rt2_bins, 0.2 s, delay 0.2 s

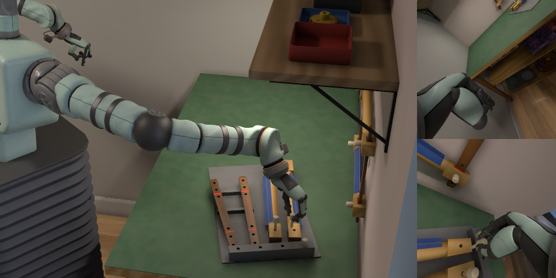R 390 -733 98, 0 0 -100, 5 -100 0, 8, tips 13 29 104, 20 49 105, 6 50 105. L 393 289 157, 0 0 -100, -83 56 0, 0, tips 18 -37 68, 15 -39 104, 5 -37 63. Base. Camera -552 -1535 1084, 54 65 -53, 76 -64 -1

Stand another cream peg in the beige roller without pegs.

0 128 128 127 128 128 128 255 128 128 128 128 128 128 128 128 128 128 128 128 128 128 128 255 128 128 128 128 128 128 128 128 128 128 128 128
